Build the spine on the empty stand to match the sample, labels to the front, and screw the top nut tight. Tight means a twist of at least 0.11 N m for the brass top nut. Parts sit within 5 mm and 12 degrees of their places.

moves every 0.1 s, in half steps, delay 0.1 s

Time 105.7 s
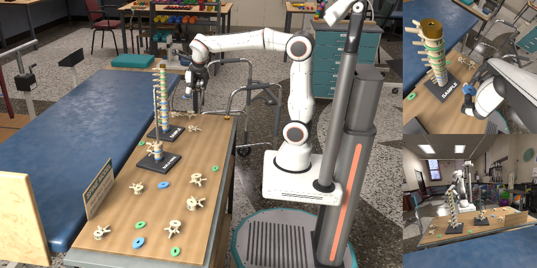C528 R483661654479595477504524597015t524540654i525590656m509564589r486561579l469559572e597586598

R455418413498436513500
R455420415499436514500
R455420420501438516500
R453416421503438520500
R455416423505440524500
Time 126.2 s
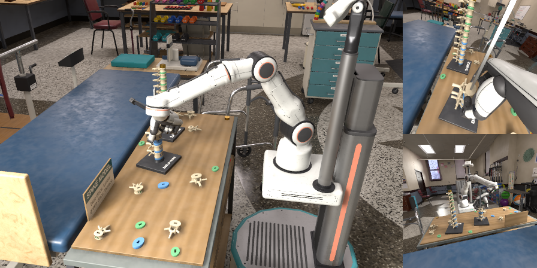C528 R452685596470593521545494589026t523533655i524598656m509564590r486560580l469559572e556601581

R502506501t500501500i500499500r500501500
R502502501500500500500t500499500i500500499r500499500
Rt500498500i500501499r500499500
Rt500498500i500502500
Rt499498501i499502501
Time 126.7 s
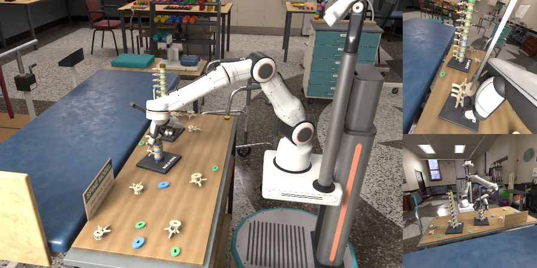C528 R452688596470593521546495589029t523532656i523600656m509564590r486559580l469559572e555601581

Rt499497502i499503502
R504496501t499498502i499502502m500499503r500499502l500499502
R504480501t500500501m500499508l500498505
R505464496m500499508r500498508
R512460484498498499500m500500509r500499506l501498507
R521468468495494496500t501504497i501497498m500499509r500499510l502498508
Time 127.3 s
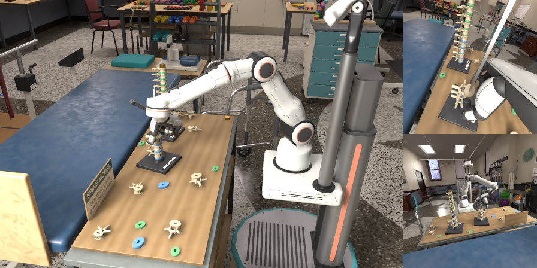C528 R452683595470593520545495589032t523530658i523603659m509563598r486557585l469557577e557600581

R529490447493490492500t500503499i500498500m500499506
R531516426490484490500t500504499i500496499m500500499r500501502l501500501
R527538406488476489500t500499501i500501500m500500501r500500502l500500501
R519544393487468491500t500501500i500499499m499500500r499500500l500501500
R503540388490460493500t500503500i500497499m500500497r500501497l500501497
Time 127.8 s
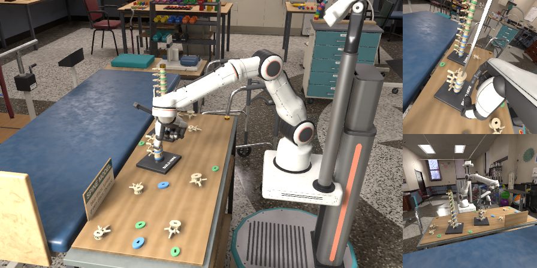C528 R459686575475596509531499595027t523533656i523600658m509562604r486557593l470556584e561599576

R487528382491452496500t500505499i501495498m500500495r500500496l501501496
R477518379492446501500t501505497i501494497m501500495r500500496l501501496
R472514378492442504500t501498499i500502500m500500505r500500503l500499504
R477514379494444505500r500500503l500498504
R484518377494446505500t500496500r500500503
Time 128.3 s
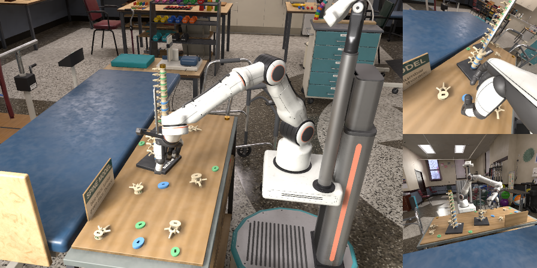C528 R455693545477597494489504599019t524538654i524595655m509562601r486557589l470557581e562600569

R491520377494446505500r500500502l500500501
R495520378494446505500
R495514375494446508500
R496510373494446508500
R500508374495446511500
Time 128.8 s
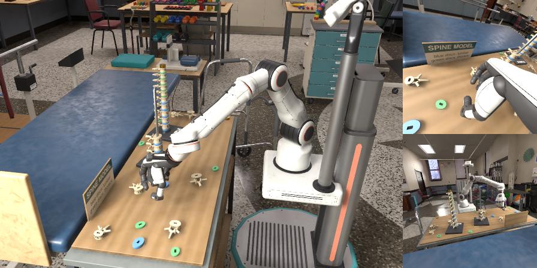C528 R452699507481596480439505579026t524534654i524599657m509562606r486557594l469555585e563604560

R504506379493448512500
R506514400495460511500
R505522422496470509500
R500530453496482505500
R497530473495492504500
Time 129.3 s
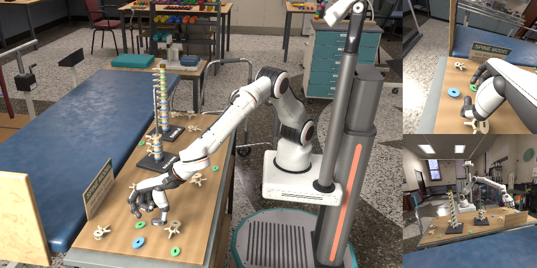C528 R453704481483595472415500552026t524534654i524599657m509562606r486557594l469555585e563607554

R497520490496498502500
hold
hold
hold
hold
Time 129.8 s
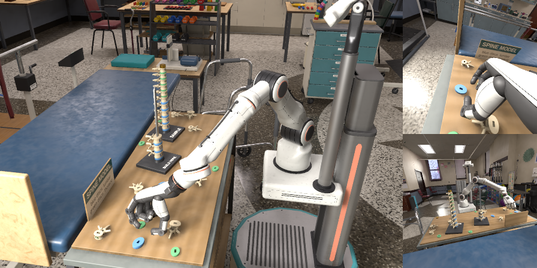C528 R452708477483594470413500549026t524534654i524599657m509562606r486557594l469555585e561609552

hold
R500496503
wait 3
R492502494
R482510484
R475526477
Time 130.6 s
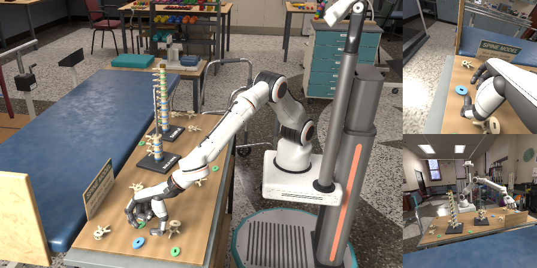C528 R451708476483594470413500549026t524534654i524599657m509562606r486557594l469555585e561610552

R476536475
R485536484
R495526494t500505500i500497500
R500514500t501507500i501495500
Ri501495500
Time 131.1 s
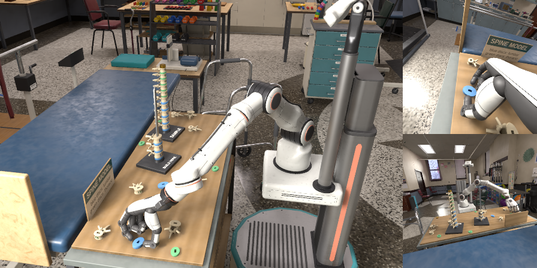C528 R446717471483594470413500549020t524538654i524596657m509562606r486557594l469555585e555618547

Ri500495500
Rt499496500i500495500
Rt499496500i500499500
Rt500500499i501499499m500500499r500500499l501500499
Rt501506499i501495498m500500496r500500496l501501497
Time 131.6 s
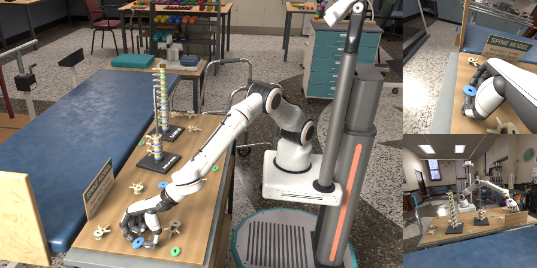C528 R446717471483594470413500549019t524537654i525592657m509562606r486557594l469555585e556618547

Rt501508499i501493498m500499495r500500496l501501496
Rm500500495r500500496l501501496
Rm500500495r500500496l501501496
R502496501t500506498i500494498m500500496r500500496
R502482501m500500496r500501496l500501497
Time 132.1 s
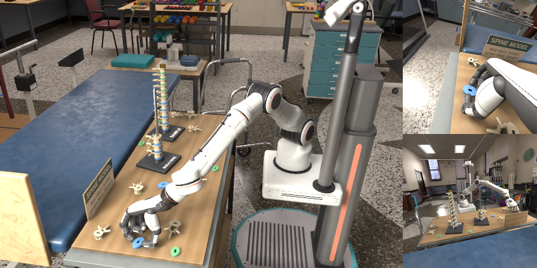C528 R446717471483594470413500549014t524540655i525590656m509562597r486557587l470557578e556618547

R499464504i501494498m500500496r500501496l500500497
R496434519501500498500m500500496r500501496l500501497
R490412537502502497500m500500496r499501496l500501497
R485400561502502494500
R484404580501502491500m500501497r499502498l500501498
